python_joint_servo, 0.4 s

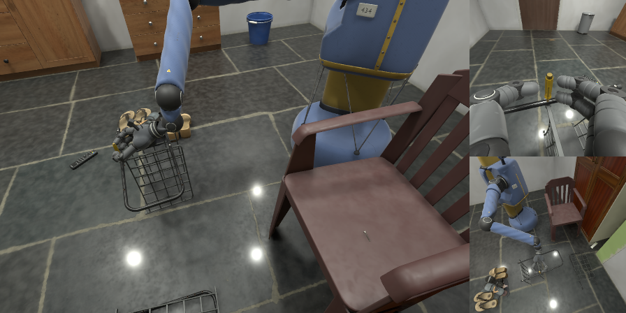R joints 91 55 -123 83 -52 -61 -97, 906 -745 441, 49 -76 -43, -84 -54 0, 28, tips 0 -26 158, 15 24 160, -15 24 160. Torso joints 279. Camera 1306 -8 1090, -62 -34 -71, -46 89 -2
arm.servo_j([1.592, 0.956, -2.140, 1.456, -0.911, -1.063, -1.691])
arm.gripper.move(0.028)
arm.move_thumb(0.000, -0.026, 0.158)
arm.move_index(0.015, 0.024, 0.160)
arm.move_middle(-0.015, 0.024, 0.160)
torso.move(0.279)

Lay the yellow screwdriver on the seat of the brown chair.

arm.servo_j([1.594, 0.960, -2.142, 1.462, -0.910, -1.064, -1.692])
arm.gripper.move(0.029)
arm.move_thumb(0.000, -0.026, 0.159)
arm.move_index(0.015, 0.025, 0.160)
arm.move_middle(-0.015, 0.025, 0.160)
